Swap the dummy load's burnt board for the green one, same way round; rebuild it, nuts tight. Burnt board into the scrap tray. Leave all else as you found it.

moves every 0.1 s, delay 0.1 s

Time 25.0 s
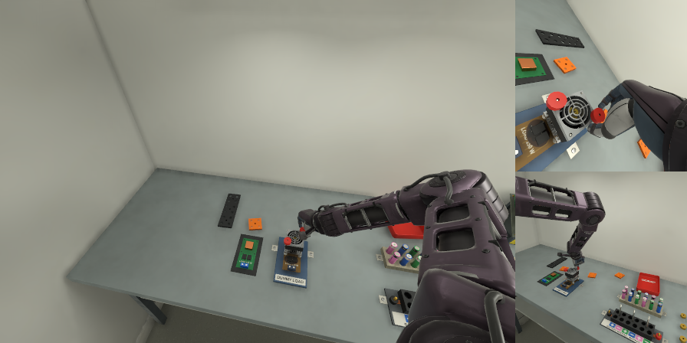C542 R540663356499600500483500599019t512518605i512561605m506537560r492534553l482534547e583570308

R499500500500560499500l500500501
R499499500500559499500l500500501e465513517
R498500499500559499500r500499501l500500501e459506520
R498500500500559499500t500506500i500495500m500500501l501499502e453496522
R499500500500559498500e449492521
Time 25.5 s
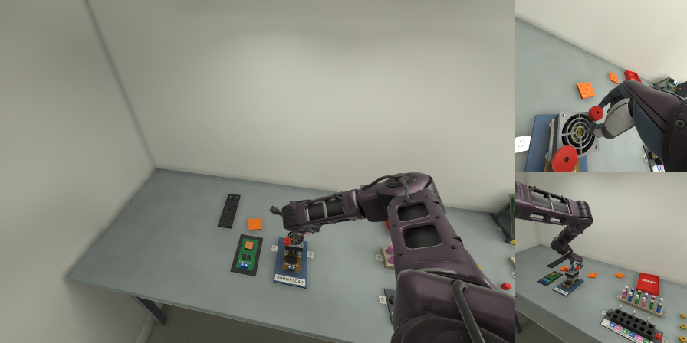C542 R540663355499600499580501560019t512518605i513562605m505537562r492534555l481534548e567576316

R499498502501555499500i500495500e454494516
R498497502501533499500t500505500i500495500
Rt501500500i500495500
Ri500495500
Rt501504499i500496499m500500499
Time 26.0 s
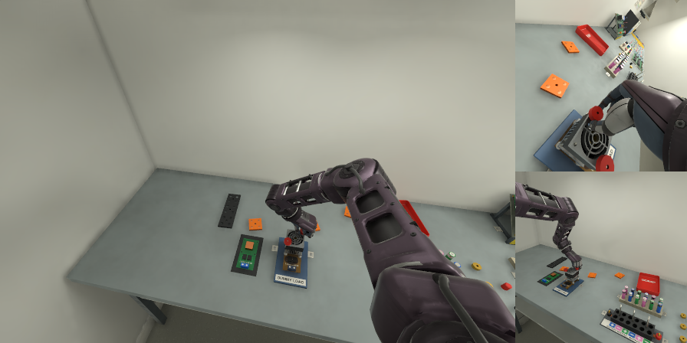C542 R540663356500600500600500491011t512523605i513556606m505537562r492533556l482533550e551574321

Rt501509498i501496498m500500497r500500498l500500498
Rt501511498i501495499
R499499501i501494499m500500497r500500497
Rt502508498m500500497l500500498
Ri501492498r500500498
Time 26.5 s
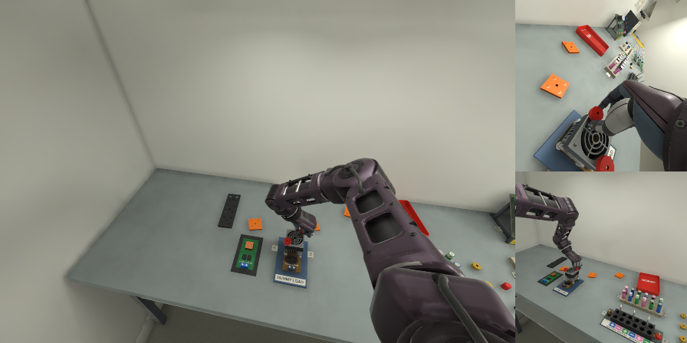C542 R540663356500600500600500492009t511525605i513555606m505537560r492533554l482533548e550574322

Rm500500497r500500498l501501498
Rt503508498r500500498
Rm500500498l500501499
R499499500501486500500
R500499501501463500500r500501499l500501499
R500499501500448501500
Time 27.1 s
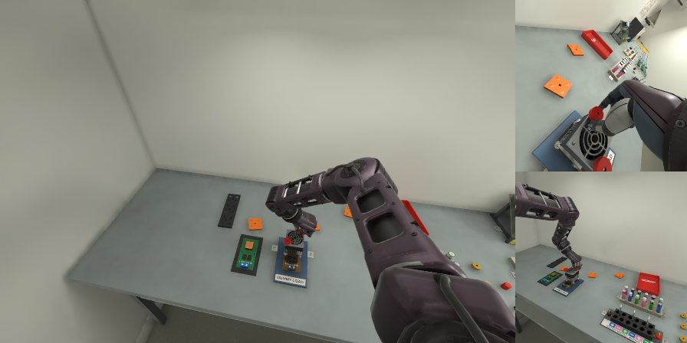C542 R540663356501600500600499506009t511524604i512555606m505537555r492533551l482534545e551574322

R500499500500443501500e535492491
R499499500500443501500e545501483
R498499501500443500500r499501499e548505477
R498498501501443500500e545503475
R497498500501442501500
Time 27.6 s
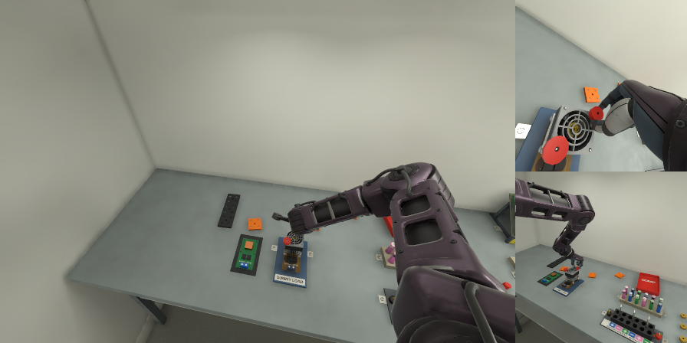C542 R540663356501600499546501589009t512524605i512555606m505537555r492535549l482535545e570572315

R497498500500442501500e532494479
R497499500500443500500
R497499499501443501500
R496498499500444501500
R496498499500443501500e486494513
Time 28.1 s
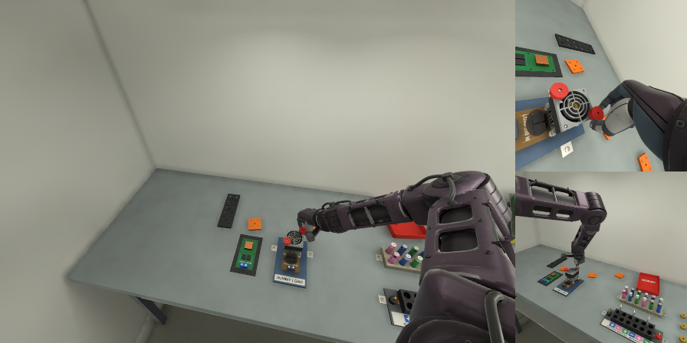C542 R540663357501600500446500584009t512525604i512556606m505537555r491535549l482535544e583569307

R496498499500443501500e484506511
R496498497499442500500e481519510
R498499497499444499500e473523512
R499499496499445499500t501504499i501497499
R498499496499445499500t500499500i500499500
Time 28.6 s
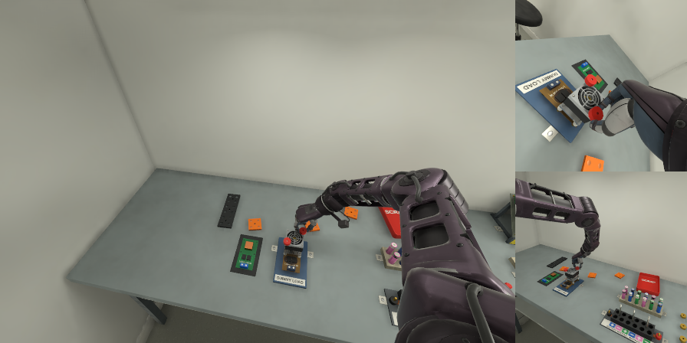C542 R540663357500600501400500494009t512524604i512555606m505537555r491535549l482535544e574572312

R498499496499470500500t500497500i500501500
R499499497499514500500t500495500i500503500
R501499497500546500500t500494500i500507500m500500502r500500502l500500501
R501498497501556500500t501495500i500505500m500500504r500498503l500498502
R499498498500558501500t501498500m500500504l500499502
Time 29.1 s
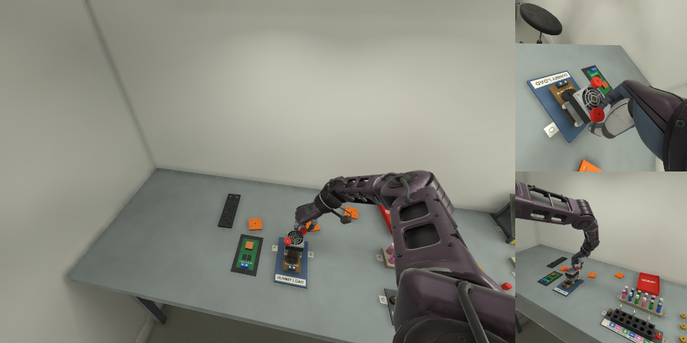C542 R540663357501600500400501498018t512518605i512560606m505537556r491535550l482535545e571575314

R497498499500559501500m500500505r500499503
R497499500500558500500m500499503l500500501
R498498500501557501500m500500502l500500501e504490499
R500499499501557501500m500500501r500500502l500500501e505504495
R502500498500556499500l500500501e501515496
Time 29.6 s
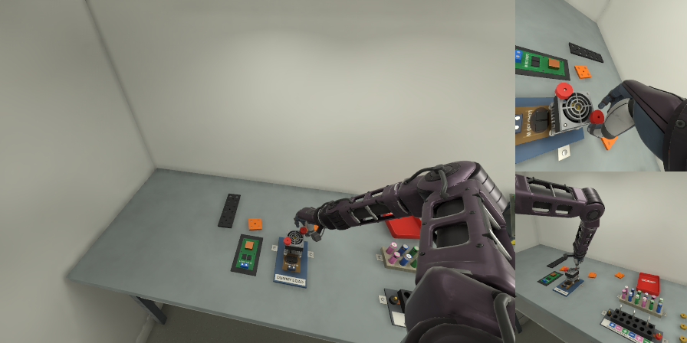C542 R539663357499600500450499587019t512517605i512562606m505536561r491533554l482533547e582566309

R502500498499556499500l500500501
R500500499500557499500r500501501l500500501
R499500500500557499500l501500501e472513516
R498500500500556499500e466511518
R498499501501557499500l501500501e464509517
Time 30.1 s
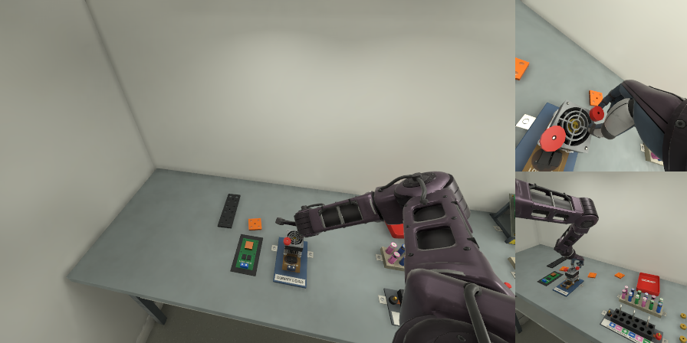C542 R540663356499600499549501587019t512517605i513562606m505536562r491534555l482533549e576573312

R499499499500557499500e460504518
R499499499500557499500t500505500i500493500l500499501e455497519
R499499501500558499500e452493517
R498498502501544499500t500505500i500493500e465495510
R498497502501522500500t500505500i501493500
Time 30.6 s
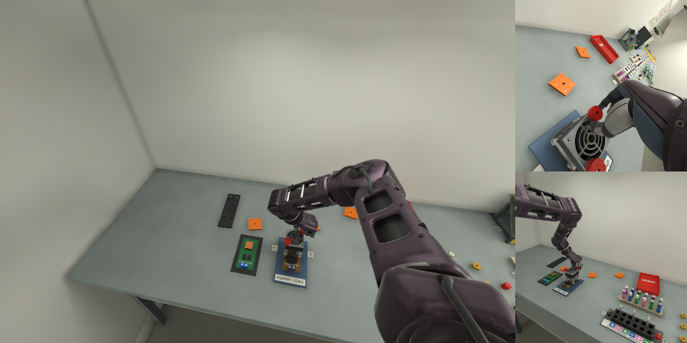C542 R540663355500600499600500502013t513521605i513556606m505536562r491534556l482533550e554574321

R499498501t500505500i500497499
hold
Rt501503499i501492498
R499499500501487499500t501507498i502488497m500500498r500500498l500501498
R500499500501465499500t501506498m500500497l501500498e513487500
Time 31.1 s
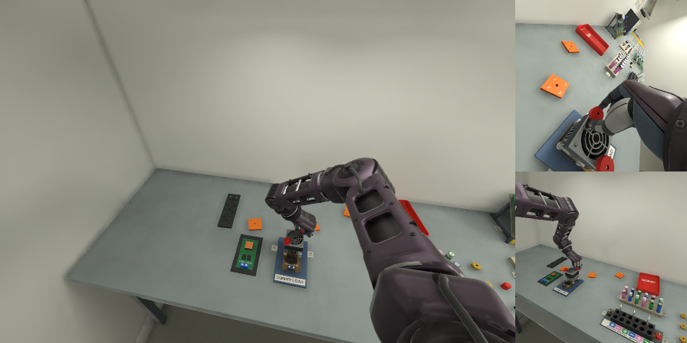C542 R540663356500600499600500493010t512524605i512556606m505536562r491534556l482533550e550574322

R500499500500449500500r500500497
R500499499500444501500m500500497l501500498e537493490
R499499499500443501500r500500498e546502483
R498499500500443501500t500507498m500500497r500500498l500500498e549507477
R498498500501444500500e546504475
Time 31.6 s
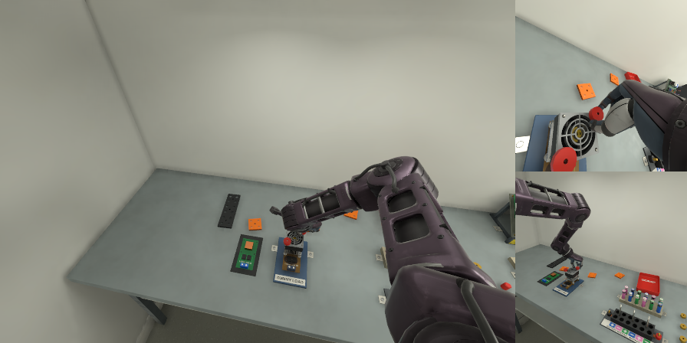C542 R540663356500600499564501577010t513523604i513555606m505536558r492534552l483533547e564570318

R498498499501443500500m500500498r500500498l500501498e541499475
R498498499501443501500
R498498499501443501500
R498499499500443500500
R498499499500443500500m500501499r500501499
